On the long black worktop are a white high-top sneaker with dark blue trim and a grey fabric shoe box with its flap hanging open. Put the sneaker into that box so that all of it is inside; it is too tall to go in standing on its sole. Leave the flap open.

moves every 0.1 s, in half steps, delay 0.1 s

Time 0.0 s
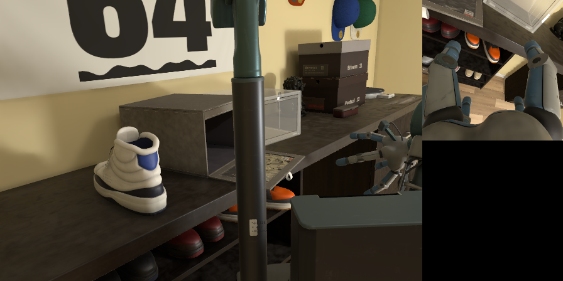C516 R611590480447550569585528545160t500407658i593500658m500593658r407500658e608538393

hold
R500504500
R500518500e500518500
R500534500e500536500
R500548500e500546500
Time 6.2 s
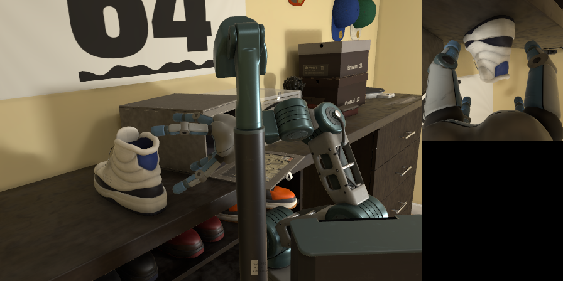C516 R478553423406526521467432435160t500407658i593500658m500593658r407500658e570589398

R458506507
R443508511e459494477
R433508511
R435508515
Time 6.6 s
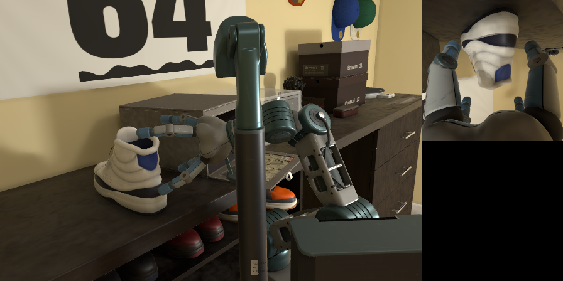C516 R467554425406526521467432435160t500407658i593500658m500593658r407500658e562587393

R450506522500502500500
R471506530500504500500
R496502536500506502500
R513500543500508502500
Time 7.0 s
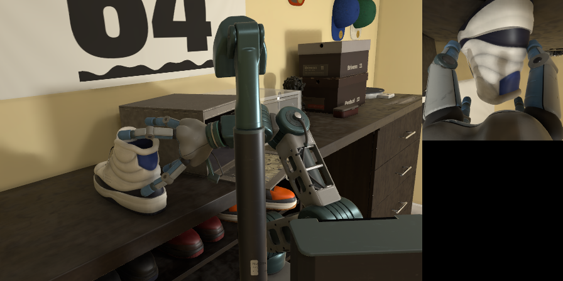C516 R460555430406526523465432436160t500407658i597500656m500593658r407500658e554585390

R522500548500510500500i496500502
R524502549502510500500i494500503
R524502549502510500500i492500503
R524500551502510500500i491500504
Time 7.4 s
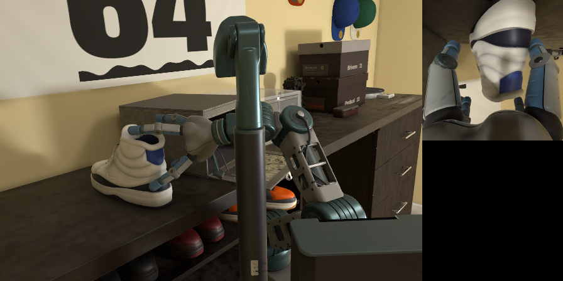C516 R465555440408526529462431438160t500407658i598500656m500593658r407500658e557585393

R521500544500512498500i491500504
R517502533499512496500i492500503
R507504509497512491500i493500503
R500506490496514487500
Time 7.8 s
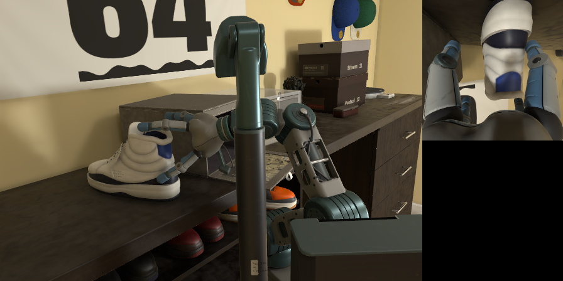C516 R469556446411530535455432443160t500407658i593500658m500593658r407500658e557583394

R491508472494514485500
R486508465494514485500i501500500
R489506470494510487500i504500498
R493504479495506491500
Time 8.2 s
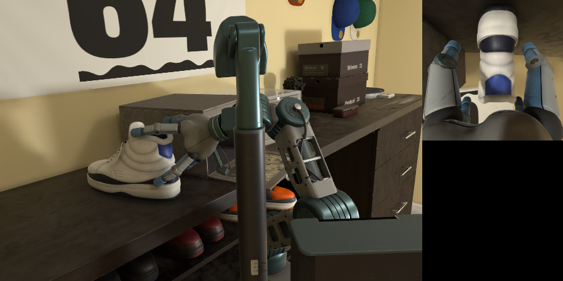C516 R466558440418540542442435450160t500407658i590500659m500593658r407500658e551581390

Ri503500498
Ri502500499
hold
hold
R496502501t500505500i495500500m500495500r505500500
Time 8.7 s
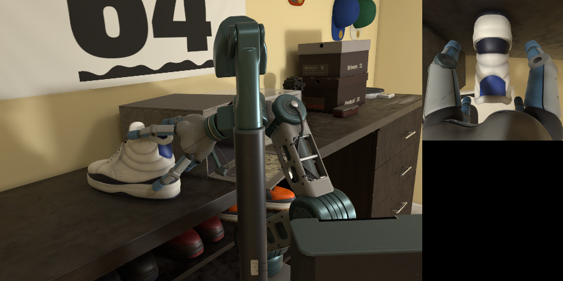C516 R466558439420542542441436452160t500407658i594500657m500593658r407500658e550580390

R491504505
R486508508t500505500i495500500
R484512511500502500500t500504500i495500500m500496500r504500500
R484510509t500503501i494500502m500495502r505500502
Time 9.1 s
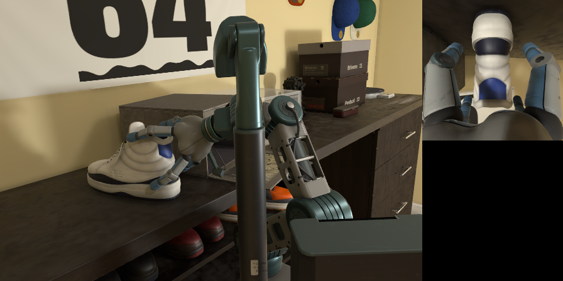C516 R464560441420542543441436452156t500413658i587500658m500588658r412500658e547581388

R489506504t500512503i482500504m500482504r518500504e494502489
R495502503t500503500i495500501m500495501r505500501e503500494
Rt500509501i486500502m500486502r514500502e502500498
R500500500t500494498i508500497m500508497r492500497
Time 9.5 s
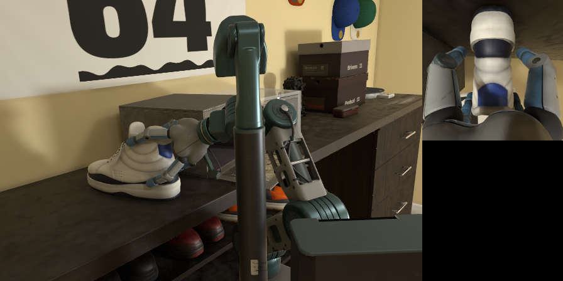C516 R462561442420542543441436452137t500421659i576500660m500577660r423500660e546581386

Rt500500498i503500497r496500497
Rt500500498i504500497m500509497r495500497
Rr500500498
Rt500505500i496500500r503500500
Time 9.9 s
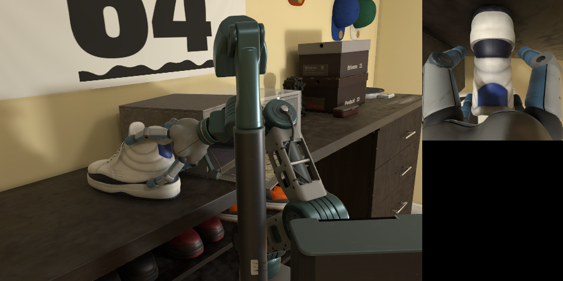C516 R462560442420542543440436452144t500422657i578500657m500585658r420500657e546581386

Rt500505500i495500500r504500500
Rt500505500i495500500r505500500
Rt500505500i495500500r504500500
Rt500505500i495500500r505500500
Rt500506500i495500500r505500500
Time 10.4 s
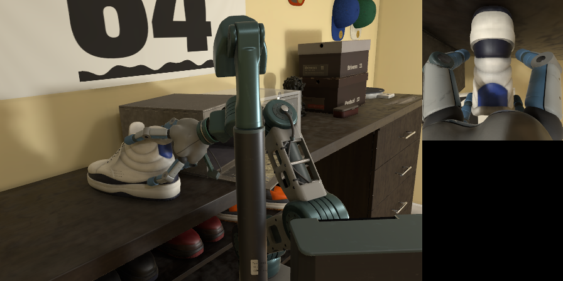C516 R462560442420542543441435452137t500429657i572500657m500585657r426500658e546581386

Rt500505500i495500500r505500500
Rt500505500i495500500r505500500
Rt500505500i495500500r499500500
Rt500505500i495500500r499500500
Rt500505500i495500500
Rt500501500i495500500
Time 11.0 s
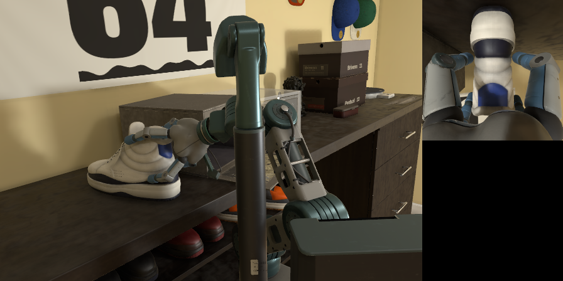C516 R462561442420542543440435452129t500437657i564500657m500585657r428500657e546581386

Rt500509500i486500500m500485503r515500501
Rt500519498i471500497m500468504r531500499
Rt500528496i459500492m500456501r543500495
Ri458500491m500463500r539500495
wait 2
R500494500
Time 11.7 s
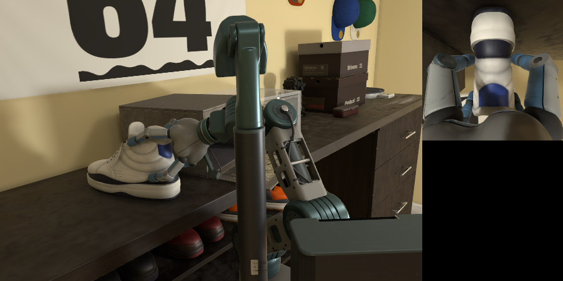C516 R462561442420542543440435452116t500440657i562500658m500575660r433500658e546581386

R500486500
R509472497
R519458495
R530450493
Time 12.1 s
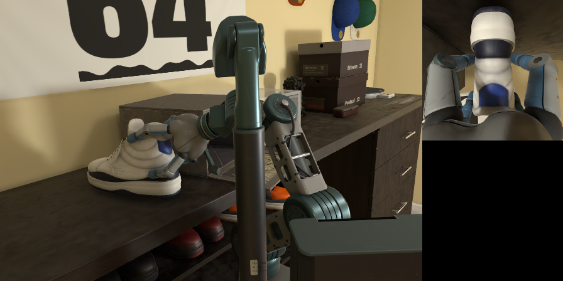C516 R464556441421543543440436453116t500440657i562500658m500575660r433500658e548577391

R534454494i459499491m501464500r538499495
R528464493i459499491m502464500r538499495
R519476495i459499491m502464500r538499495
R509486497i459499491m502464500r538499495
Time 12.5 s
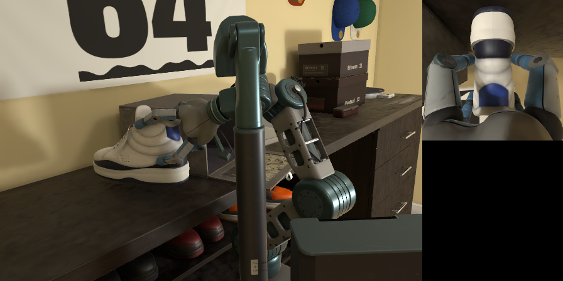C516 R469549440421544542440436452116t500440657i562500658m500575660r433500658e554574399

Ri459499491m502464500r538498495
Ri459498491m502464500r538498495
Ri459498491m502464500r538498495
R502498498503500505500i459498491m503464500r538498495
Ri459498491m503464500r538498495
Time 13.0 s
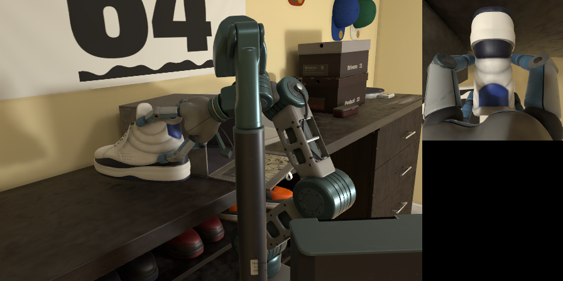C516 R470548440420543543440436452116t500440657i562500658m500575660r433500658e554574399

Ri459498491m503464500r538498495
Ri459498491m503464500r538498495
Ri459498491m503465500r538498495
Ri459498491m504465500r538497495
R502496498i459497491m504465500r538497495
Ri459497491m504465500r538497495
Ri459497491m504465500r538497495
Ri459497491m504465500r538497495
Ri458497491m504465500r537497495
R502496498i458497491m504465500r537497495
R504492499503500505500i458497491m504465500r537497495
